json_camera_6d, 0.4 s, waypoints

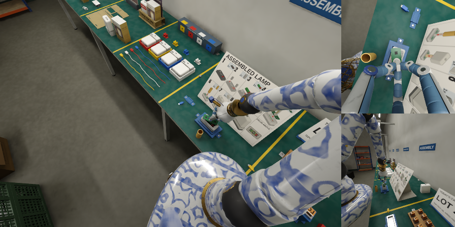R 220 15 754, -22 20 96, 88 -39 28, 5, tips 0 -11 145, 10 5 145, -8 4 145. Base. Camera 788, 0 -47 -88
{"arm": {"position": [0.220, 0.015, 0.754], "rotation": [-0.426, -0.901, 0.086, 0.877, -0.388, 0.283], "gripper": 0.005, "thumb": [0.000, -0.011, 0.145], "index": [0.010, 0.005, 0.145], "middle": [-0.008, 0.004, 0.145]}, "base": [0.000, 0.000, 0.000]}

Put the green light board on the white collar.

{"arm": {"position": [0.220, 0.016, 0.756], "rotation": [-0.432, -0.898, 0.085, 0.875, -0.394, 0.282], "gripper": 0.000, "thumb": [0.000, -0.003, 0.140], "index": [0.006, -0.002, 0.142], "middle": [-0.007, 0.002, 0.145]}, "base": [0.000, 0.000, 0.000]}
